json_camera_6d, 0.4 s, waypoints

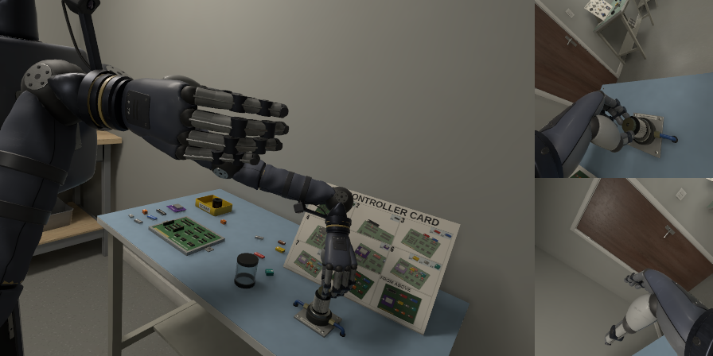R -16 -80 371, 90 -2 43, 41 35 -84, 96, tips 15 -12 123, 21 106 124, 4 106 125, -13 107 122, -28 104 102. L 144 272 815, -14 95 29, 0 -29 96, 21, tips 15 -27 124, 21 -66 126, 4 -61 125, -13 -58 122, -28 -60 109. Camera 567, 14 -95 -29
{"right": {"position": [-0.016, -0.080, 0.371], "rotation": [0.129, -0.938, -0.323, 0.410, 0.347, -0.844], "gripper": 0.096, "thumb": [0.015, -0.012, 0.123], "index": [0.021, 0.106, 0.124], "middle": [0.004, 0.106, 0.125], "ring": [-0.013, 0.107, 0.122], "little": [-0.028, 0.104, 0.102]}, "left": {"position": [0.144, 0.272, 0.815], "rotation": [-0.991, -0.131, -0.035, 0.004, -0.287, 0.958], "gripper": 0.021, "thumb": [0.015, -0.027, 0.124], "index": [0.021, -0.066, 0.126], "middle": [0.004, -0.061, 0.125], "ring": [-0.013, -0.058, 0.122], "little": [-0.028, -0.060, 0.109]}}

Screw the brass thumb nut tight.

{"right": {"position": [-0.017, -0.080, 0.371], "rotation": [0.129, -0.938, -0.323, 0.409, 0.347, -0.844], "gripper": 0.096, "thumb": [0.015, -0.012, 0.123], "index": [0.021, 0.106, 0.124], "middle": [0.004, 0.106, 0.125], "ring": [-0.013, 0.107, 0.122], "little": [-0.028, 0.104, 0.102]}, "left": {"position": [0.143, 0.241, 0.808], "rotation": [-0.990, -0.131, -0.053, -0.012, -0.299, 0.954], "gripper": 0.045, "thumb": [0.016, -0.012, 0.124], "index": [0.021, -0.081, 0.125], "middle": [0.004, -0.079, 0.125], "ring": [-0.013, -0.081, 0.122], "little": [-0.028, -0.078, 0.110]}}
